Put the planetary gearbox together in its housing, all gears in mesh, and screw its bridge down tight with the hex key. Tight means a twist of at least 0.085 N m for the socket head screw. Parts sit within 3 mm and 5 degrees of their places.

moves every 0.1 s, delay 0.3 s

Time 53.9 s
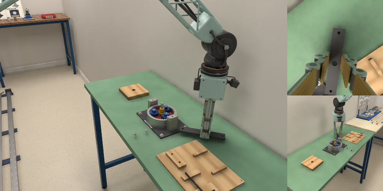C528 R560632431501600500473501404029e466477413

R477454515499516502500
R470463520499517502500
R462478525500518501500
R458491527500519501500
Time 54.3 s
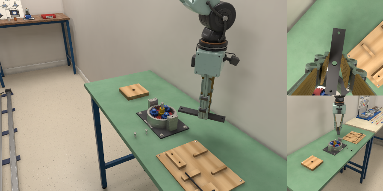C528 R556611433502600501456501410029e457463413

R457505528500519502500
R458514528501518503500
R462521525501518502500
R467523521501517502500
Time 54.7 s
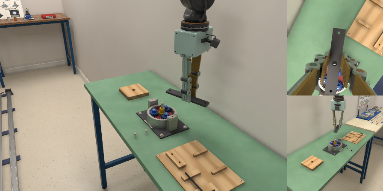C528 R541601443502600500434502425029e444450418

R477520515501513502500
R486516509501509502500
R494508503
hold
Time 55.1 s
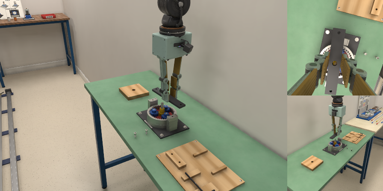C528 R525608453501600500416501445029e439447425

R500499500500500500500
hold
hold
R500500500
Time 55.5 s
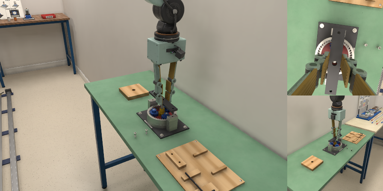C528 R521612456500600500412500452029e439448426

R500502500
R500503500
R500504500
R500504500
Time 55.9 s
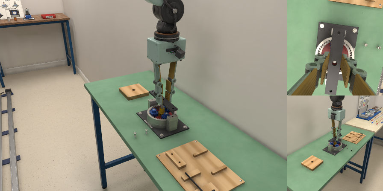C528 R521612456500600500412500452029e439448426

R500505500
R500505500
R500505500
R500505500
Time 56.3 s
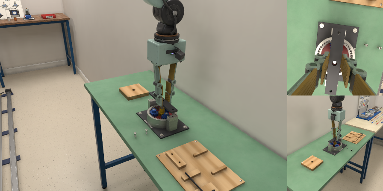C528 R521614456500600500412500452029e440449427

R500505500
R500504500
R500504500
R500505500
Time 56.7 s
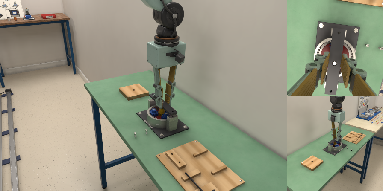C528 R521617456500600500412500452029e441450427

R500506500
R500505500
hold
hold
